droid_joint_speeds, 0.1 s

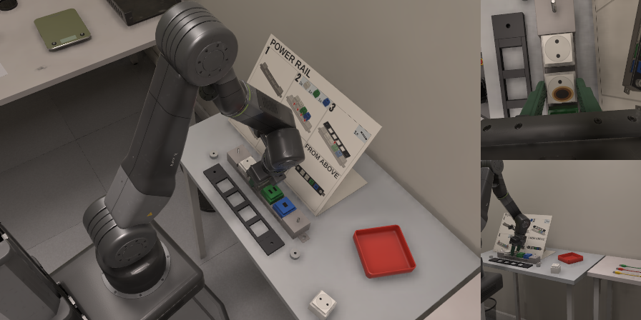R joints 9 37 102 31 45 67, 451 -35 42, 6 36 -93, 99 -17 0, 44. Torso joints 425. Camera -56 -481 1005, 42 44 -80, 72 -69 0

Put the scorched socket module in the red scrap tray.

[-0.02, -0.26, -0.03, -0.13, 0.25, 0.21, 0.69, 0.000]
